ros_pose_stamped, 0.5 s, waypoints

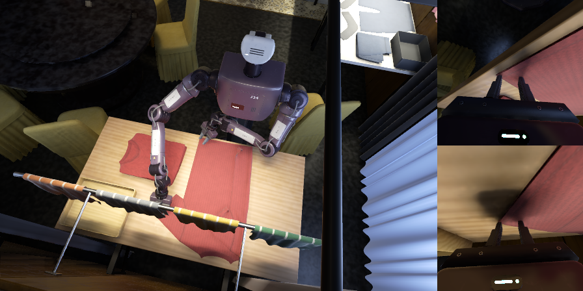R 644 -335 820, 62 1 -79, -1 100 0, 35. L 141 -217 818, 36 -35 -86, 70 71 0, 35. Base. Camera 881 -11 2265, -45 -6 -89, -22 98 4
right_pose: {position: {x: 0.6445, y: -0.3346, z: 0.8197}, orientation: {x: -0.004, y: 0.945, z: 0.001, w: 0.326}}
right_gripper: {position: 0.0345}
left_pose: {position: {x: 0.1407, y: -0.2173, z: 0.8176}, orientation: {x: 0.367, y: 0.893, z: -0.098, w: 0.242}}
left_gripper: {position: 0.0351}
base: {forward: 0.0000, left: 0.0000, turn_left: 0.000}

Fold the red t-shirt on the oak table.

right_pose: {position: {x: 0.6445, y: -0.3342, z: 0.8176}, orientation: {x: -0.004, y: 0.945, z: 0.002, w: 0.326}}
left_pose: {position: {x: 0.1409, y: -0.2168, z: 0.8135}, orientation: {x: 0.368, y: 0.893, z: -0.097, w: 0.241}}
left_gripper: {position: 0.0321}
base: {forward: 0.0000, left: 0.0001, turn_left: 0.000}
